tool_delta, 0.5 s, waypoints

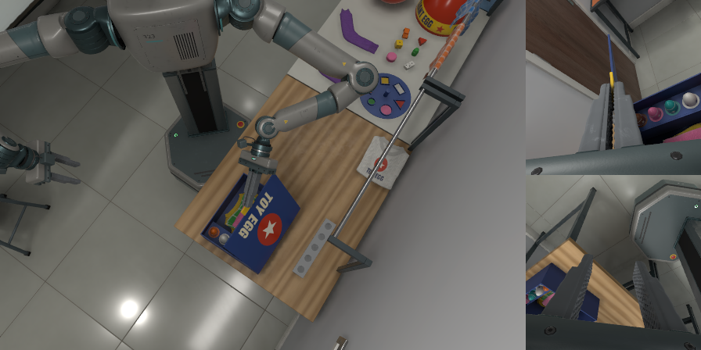R -620 1203 381, 34 94 6, -17 0 98, 51. L -36 1206 280, -24 45 -86, -72 51 47, 4. Base. Camera 1586, 1 95 30, 100 -1 0

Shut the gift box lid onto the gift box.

R500500500500500500500 L486599510519499533501 B500500500
